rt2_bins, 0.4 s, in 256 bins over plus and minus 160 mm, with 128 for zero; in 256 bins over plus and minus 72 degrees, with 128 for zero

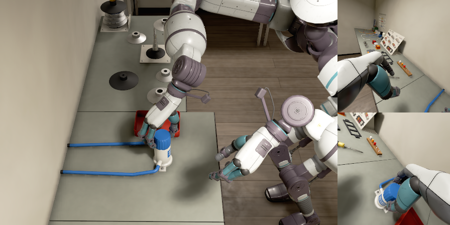R 756 176 114, 1 -1 -100, 94 34 0, 53, tips 21 21 153, 30 94 155, 6 93 154. L 645 425 248, 61 -33 -72, -49 -87 0, 27, tips 21 -26 153, 22 -91 155, 9 -54 93. Camera 898 1057 1114, -13 -70 -70, -98 20 -1

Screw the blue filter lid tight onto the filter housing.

0 128 128 128 128 128 130 145 128 127 128 127 130 128 128 126 128 128 128 128 128 128 128 199 128 128 128 128 128 128 128 128 128
